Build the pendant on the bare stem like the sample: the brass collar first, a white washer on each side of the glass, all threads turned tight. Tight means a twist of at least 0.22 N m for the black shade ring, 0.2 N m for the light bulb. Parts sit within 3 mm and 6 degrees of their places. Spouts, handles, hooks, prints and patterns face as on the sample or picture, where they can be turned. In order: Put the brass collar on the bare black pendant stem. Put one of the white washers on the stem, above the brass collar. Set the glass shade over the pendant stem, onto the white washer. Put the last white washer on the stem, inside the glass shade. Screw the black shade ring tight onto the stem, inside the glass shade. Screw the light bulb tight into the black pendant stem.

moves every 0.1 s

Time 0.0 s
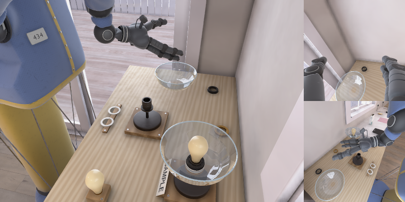C540 R520597467589525537525541412152t500408677i515590678m485590678e479486369

R497499503
R498499502
R499499501 B499500501
R500499499500501500500 B497500503
R500499497e501513480 B496500504
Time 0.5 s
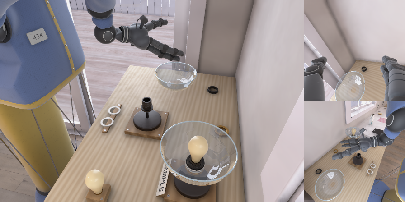C540 R520597467589525537525541412152t500408677i515590678m485590678e479489365

R500498498e501524464 B495500505
R502499494500501500500e500531453 B494501506
R504499492500502500500e498536449 B493501508
R505498492e498541447 B492500509
R505498491500502500500e494542447 B491500510
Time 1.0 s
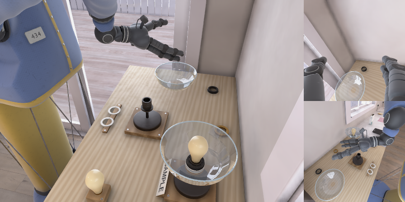C540 R520597467590525537525540412152t500408677i515590678m485590678e478502349

R505498489e492543445 B490501510
R506497488500502499500e489542448 B489501511
R507497487500502499500e487540450 B488501513
R508497486500502500500e486537454 B487500514
R509496485500503500500e484534459 B487500513
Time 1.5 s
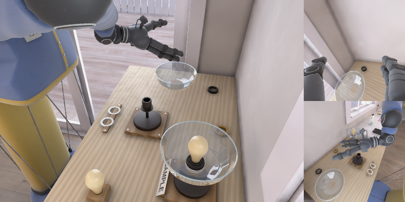C540 R520597467590525537525540412152t500408677i515590678m485590678e472518334

R510496483501503500500e483531460 B486501514
R511496483500503500500e481527464 B486501515
R512497482500503500500e482524466 B485501516
R512497481500503500500e481521467 B485501515
R512497481500503499500e481519469 B485501515
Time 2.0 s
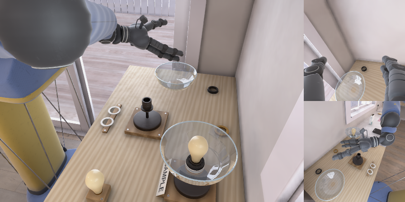C540 R520597467590525537525540412152t500408677i515590678m485590678e464529326

R512497481500503499500e482516472 B485500516
R513498480500503500500 B485500516
R513498480500503500500 B485501516
R513498480500503500500 B486501515
R513498481500503500500 B486501515
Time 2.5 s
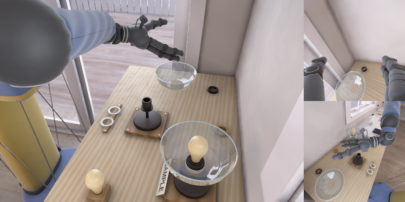C540 R520597467590525537525540412152t500408677i515590678m485590678e457534323

R512498481500503500500 B486501515
R511499482500503500500 B486501514
R510498483500503500500e486505483 B487500513
R510498484500503500500e487503485 B488500513
R510498484500503500500e487503485 B489501512
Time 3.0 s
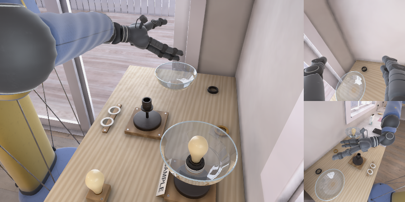C540 R520597467590525537525541412152t500408677i515590678m485590678e451536323

R509499486e489506486 B490501511
R508499489500502500500e490506487 B490500510
R507498489500502500500e491504489 B491500509
R505498490e492505490 B493501508
R504498493500501499500e492504490 B494501506
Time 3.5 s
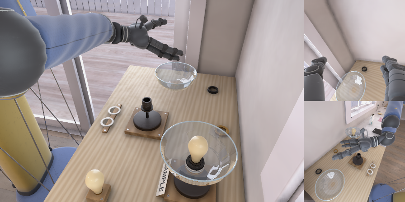C540 R520597467589525537525541412152t500408677i515590678m485590678e448537322

R505499494e494504493 B494500505
R503498496500501500500e495503494 B496500504
R501498497e496504495 B498500503
Re497503496 B498500502
R500499501
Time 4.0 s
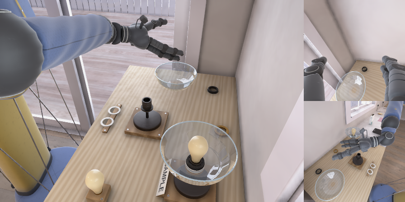C540 R520597467589525537525541412152t500408677i515590678m485590678e446537322

hold
hold
hold
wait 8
R502502498t500507500i500494500m500494500
R506507495501500501500t500512500i500488500m500488500
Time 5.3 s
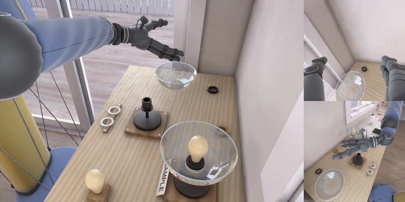C540 R521597467589525537525541412152t500410677i515589678m485589678e446538322

R511513490503501504500t500511500i500489500m500489500
R516518485506503507500t500509499i500490499m500490499
R517520485509504510500t500507499i500490499m500490499
R515518486510505513500t500506500i500489500m500489500
R513514488510506514500t500506500i500488500m500488500e495493496
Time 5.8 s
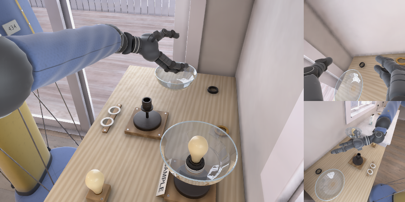C540 R530608458587534536511557419120t500426677i515569678m485569678e442543317

R510512490510506514500t500507500i500487500m500488500e497490499
R510511492510507514500t500508500i500488500m500488500
R509510492510507514500t500508500i500488500m500488500
R510509492510508513500t500508500i500488500m500488500
R509510491510508513500t500509500i500488496m500488497
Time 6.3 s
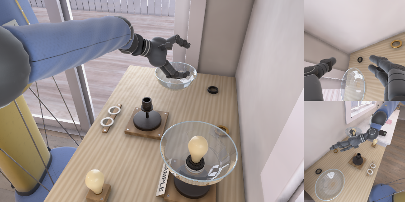C540 R535615452581548534485573433091t500437677i515551678m485551678e442540318

R509511492509508514500t500509500i500488491m500488491
R510510492509509514500t500510500i500494495m500494496
R510510492509510513500t500509500i500497495m500496494
R509511492508510513500t500511495e503497504
R510510492508510513500t500508494i500500499m500500499
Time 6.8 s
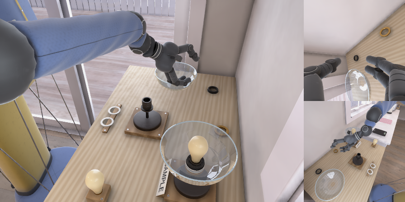C540 R541622447573561531456576453065t500453674i515541670m485540669e444539320

R510510492508511513500t500503501i500497499m500498499
R510511492508511513500t500501498i500500499m500500499
R510510492508511512500t500503499i500499500m500499500
R510509492507512512500t500507497i500498500m500497500
R509510491506512512500t500502496i500501500m500501500
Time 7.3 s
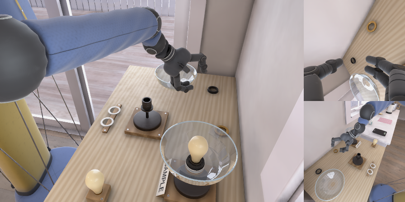C540 R547629441564572527431569477058t500458672i515539669m485539670e446539323

R509511492506512512500t500500496
R510511492506513512500t500499497
R510510492506513511500e508502509
R510510492506514511500
R510510492505514511500
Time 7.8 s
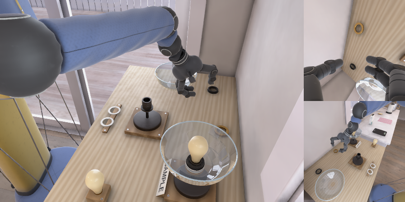C540 R552636436553582522415553505060t500458668i515541669m485541669e450541327

R510510493504514511500
R510511492504514511500
R509511492504515511500
R509510492503515510500
R510510493503515510500
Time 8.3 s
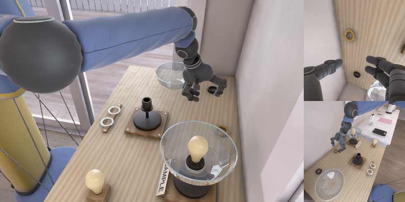C540 R557643431540590517412534533060t500458668i515541669m485541669e456544333

R509511493503515510500
R509511492502515510500
R510510492501515509500e512506517
R510510493501516509500e512505518
R510511493501516509500e513506520
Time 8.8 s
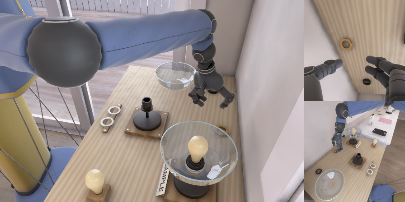C540 R563650426527595512421515559060t500458668i515541669m485541669e462547341

R510511493500516509500
R510511492500517509500
R510511493499517509500
R511511492499516508500e515506528
R511510493498516508500e515498532
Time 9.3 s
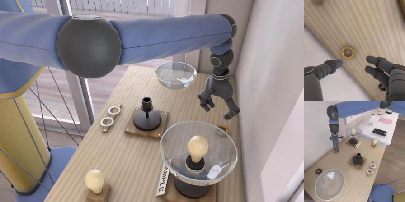C540 R569657420513599506441503581060t500458668i515541669m485541669e469550353

R510511493498517508500e515497534
R510511494498517507500e515495537
R511514493497516507500
R510516493497514506500
R506516496498509504500
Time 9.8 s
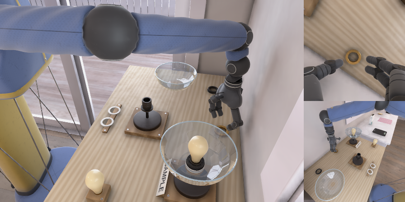C540 R574666416501600501467499594060t500458668i515541669m485541669e477550370

R502511498498504502500
R500505500499502500500
hold
hold
hold
hold
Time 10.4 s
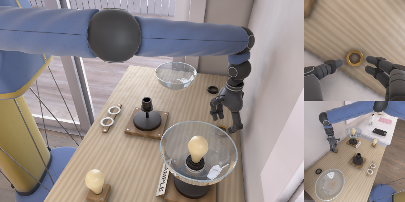C540 R575668416500600500470500595060t500458668i515541669m485541669e478553373

hold
R498498501
R497497502
hold
hold
hold
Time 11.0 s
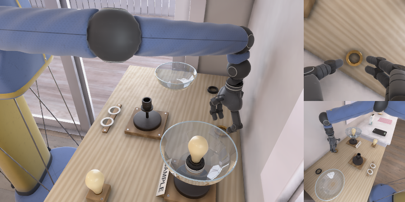C540 R575668416500600500470500595060t500458668i515541669m485541669e478553373

R499503501
R499508501
R499512501
R499514501
R499512501
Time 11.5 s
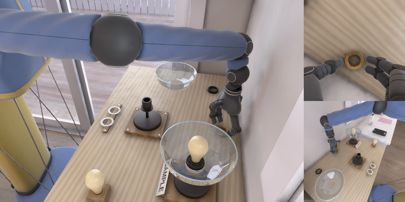C540 R575674416500600500470500595060t500458668i515541669m485541669e479556374

R498510501
R498508501
R499506501
R499502501
Rt500499500
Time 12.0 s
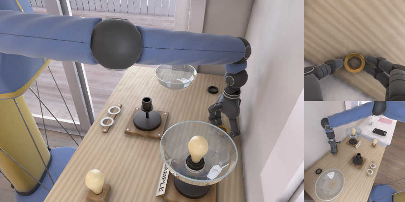C540 R575677416500600500470500595059t500459667i515541669m485541669e479559374

hold
hold
R500502501t500504495i500495492m500495492
Rt500505493
Rt500504494i500495492m500495492
Rt500501499i500495497m500495497
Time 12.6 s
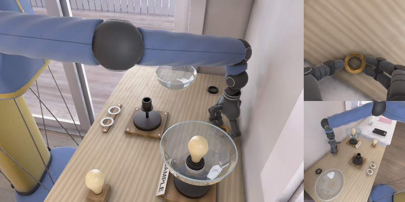C540 R575679416500600500470500595050t500462661i515536661m485535661e479560375

Rt500496506i500500501m500495499
Rm500495500
R499498501t500501502i500500499m500500499
Rt500506498i500496498m500499499
Rt500507497
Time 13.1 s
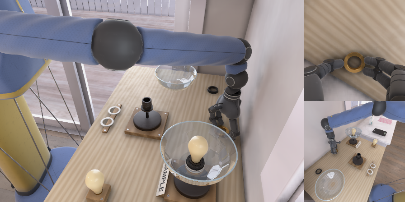C540 R575678416500600500470500595049t500462664i515534660m485533660e479559375

Rt500507495i500495498m500496499
Rt500507495i500495498m500495499
Ri500494498
R499498501t500506497i500493498m500494499
R499494501
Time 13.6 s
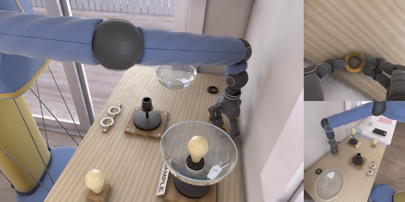C540 R575678416500600500470500595046t500464661i515534660m485532660e479559375

R498489501
R495483501500499500500
R490478502500498500500
R479473504500496500500e495481487
R468471505500494500500e491466481
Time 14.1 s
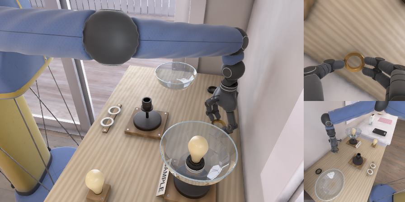C540 R571669417500600500467500594046t500463661i515533660m485531661e477552369

R461471506500492500500e488466477
R456472507500490501500e487475476
R455473506500489501500
R455473507500489501500
R455475507500490501500e487476483
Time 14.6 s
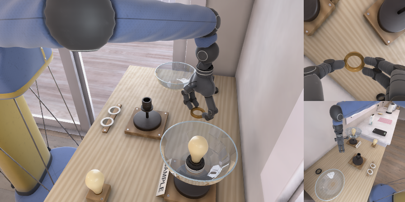C540 R546653421501600500449501586046t500463661i515533660m485531661e468536354

R454475508500490502500e485467486
R453474508500490502500e485472486
R453476507500490501500e485481484
R453478507500490501500e485485483
R454479507500490502500e487487485
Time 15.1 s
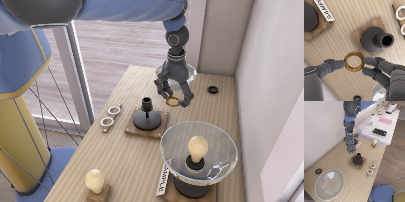C540 R520641425501600500433501574046t500463661i515533660m485531661e458522344

R452482508500489502500e488489487
R453485508500489501500e488491487
R457492506500490501500e490495488
R465496505500492501500e493498491
R478502504500495501500e497503494
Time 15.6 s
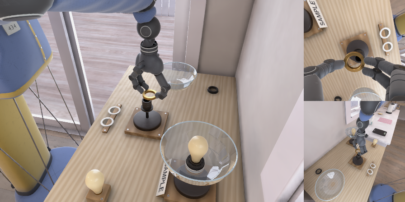C540 R499637428501600500421501562046t500463661i515533660m485531661e452516338

R488506503e501506499
R495504502500499501500
hold
R499498501500500501500
hold
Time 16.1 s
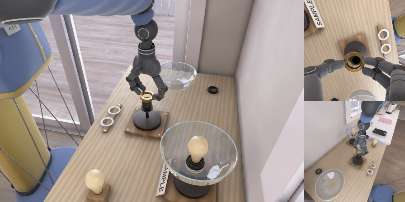C540 R497639429500600500421500561046t500463661i515533660m485531661e452517338

hold
R498502504500500499500
R498505506500500498500
R497507506499500497500
R497508505
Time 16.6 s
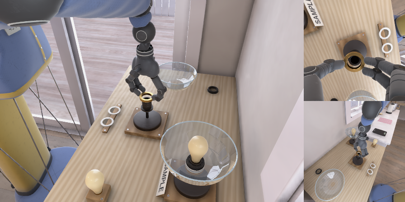C540 R496642431502600499421502561046t500463661i515533660m485531661e453519339

R498508504
R499508502
R499509501
R499511501500500499500
R499513501
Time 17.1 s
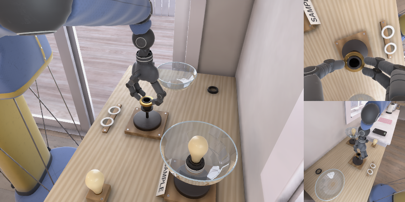C540 R497648431503600499421503561046t500463661i515533660m485531661e455522339

R499513501e503508500
R499512501
R499508501
R498504501
hold
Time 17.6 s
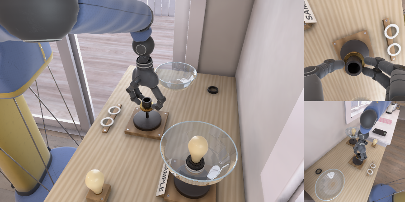C540 R496653431503600499421503561046t500463661i515533660m485531660e457526340

hold
hold
Rt500505498i500495499
Rt500501503i500498503m500500503
Rt500481515i500521516m500522516
Rt500461517i500545519m500546519
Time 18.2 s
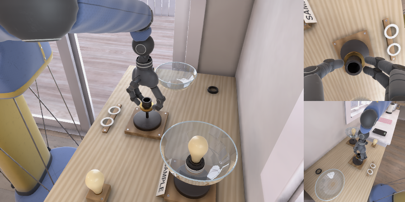C540 R496653431503600499421503561065t500454671i515543671m485542671e457525340

Rt500453512i500554513m500555513
hold
Rt500485499
Rt500491498i500505499m500505499
hold
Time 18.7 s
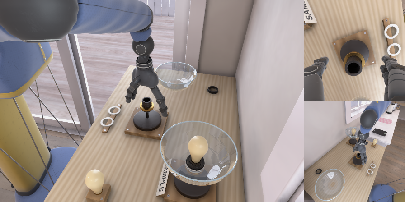C540 R496653431503600499421503561152t500411678i515590678m485590679e457526340

Rt500502499i500497500m500496500
R499497501t500511500i500488500m500488500
R499495501
R497492500t500509499i500490499m500491499
R494489499500499500500t500507499i500490499m500491499
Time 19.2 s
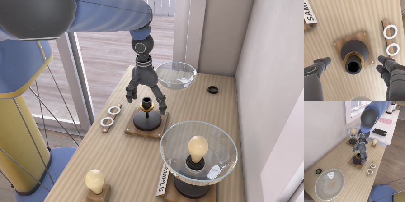C540 R496652431503600499421503561134t500421677i515578679m485578679e456525339

R490488497t500506499i500490499m500490499
R486488496500498501500t500506500i500489500m500489500
R481487494500497501500t500506500i500488500m500488500
R477488494500497500500t500507500i500487500m500488500
R474490495500497500500t500508500i500488500m500488500e488493489
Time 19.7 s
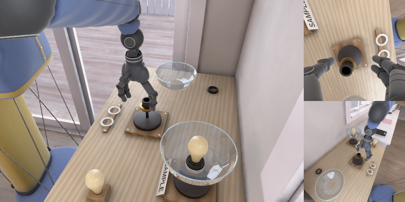C540 R486645427503600500418503557104t500432677i515559678m485559678e451521334

R473492496499496501500t500508500i500488500m500488500
R473494499499496501500t500508500i500488500m500488500
R474497503500496501500t500509500i500495500m500495500
R474502507500497501500t500509500i500495500m500495500
R475505510500497501500t500510500m500497500
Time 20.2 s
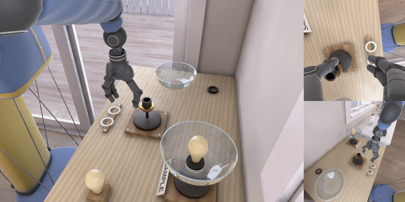C540 R472644429503600499414502551080t500445677i515547678m485548678e448519332

R478507514500496501500t500510500e507504507
R480510517500496501500t500501500i500497500m500497500e511505512
R482513520500496501500t500504500i500495500m500494500e514508514
R485516520500496501500t500501500i500499500m500499500
R488518520500496501500t500505500i500498500m500498500
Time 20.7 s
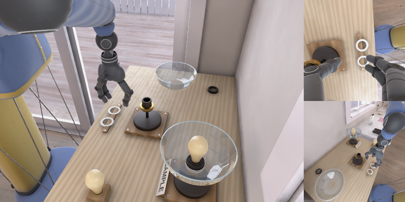C540 R463652438501600499410501544068t500452677i515543678m485543678e456522340

R490518520500497501500t500502500i500502500m500502500
R491518519501497501500
R492519517501497500500
R494518513500497500500e511514512
R496516511500497500500e509512510
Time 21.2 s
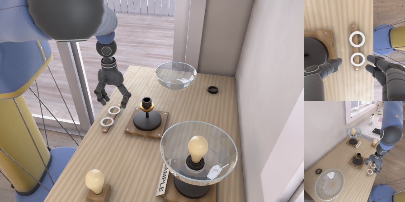C540 R460663447500600500408500539068t500454677i515544678m485544678e465530350

R497513507e505512504
R497510504
R498507502
R499504502
hold
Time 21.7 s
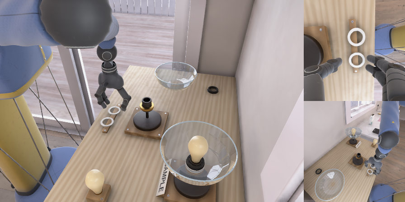C540 R459668448500600500408500538068t500454677i515544678m485544678e467535353

hold
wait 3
R498502503
R497506505
R497509506
R496511507
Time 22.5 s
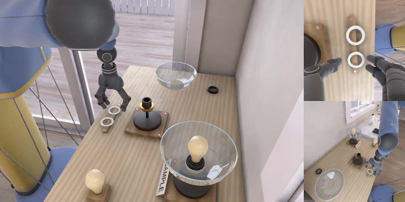C540 R458670450500600500408500538068t500454677i515544678m485544678e469537355

R496511505
R498510503t500504500i500496500m500496500
R499508501t500505500i500495500m500495500
R499507501t500505500i500495500m500495500
Rt500505500i500495500m500495500
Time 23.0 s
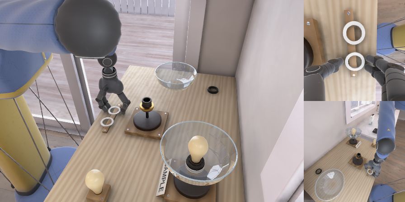C540 R458676451500600500408500538061t500457677i515541678m485541678e470542356

R499501501t500505500i500495500m500495500
Rt500505500i500495500m500495500
Rt500505500i500495500m500495500
Rt500505500i500495500m500495500
Rt500506500i500495500m500495500
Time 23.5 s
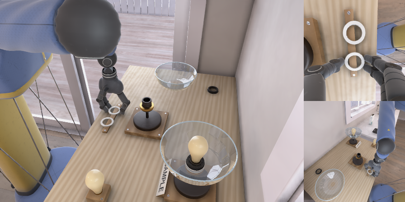C540 R458676451500600500408500538052t500461677i515536678m485536678e470542356

Rt500501500i500499500m500495500
Rt500502500m500499500
Rt500505498i500497499m500498499
Rt500508498i500495499m500496499
Rt500510498i500493499m500494499
R499497501
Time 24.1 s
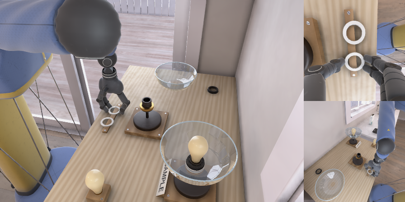C540 R458676451500600500408500538049t500463676i515535678m485535678e470542356

R499492501e498493498
R500485500t500507499e496487496
R501478500e494483493
R507469498e490478488
R513462495e486473484
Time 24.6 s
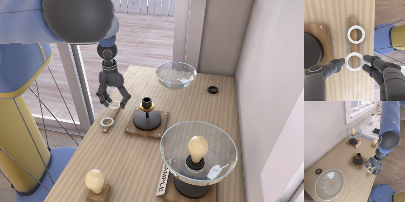C540 R459666450500600500408500538048t500463677i515534678m485534678e468534354

R518459492e483471481
R522459490e481471479
R526459489
R528462488
R531466486
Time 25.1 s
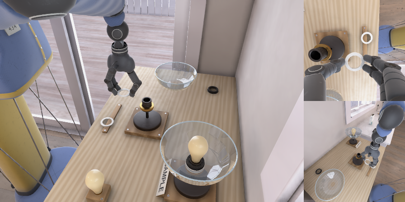C540 R474643443500600500408500538048t500463677i515534678m485534678e458519345

R534469484
R537478482e488489488
R539488481e492495491
R534499483e496503492
R526506486e500508496
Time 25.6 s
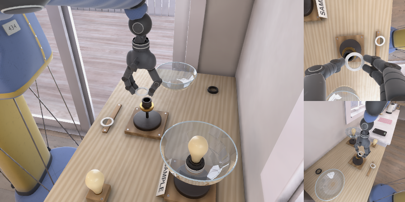C540 R493636432499600500407499538048t500463677i515534678m485534678e452514339

R516509491e501508496
R507509497
R501505500
hold
hold
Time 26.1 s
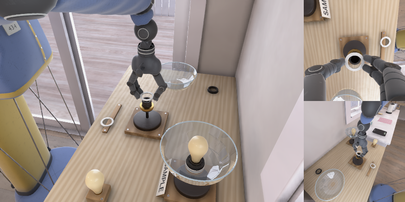C540 R497639430500600500408500538048t500463677i515534678m485534678e453516339

hold
hold
R498503501
R498506501
R498507502
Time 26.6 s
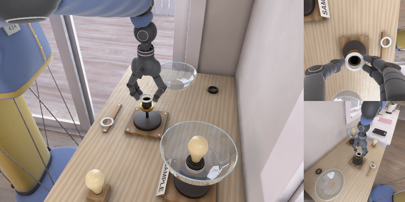C540 R496641430500600500408500538048t500463677i515534678m485534678e453518339

R499506502
R499506501
R498507501
R498510501
R499511501
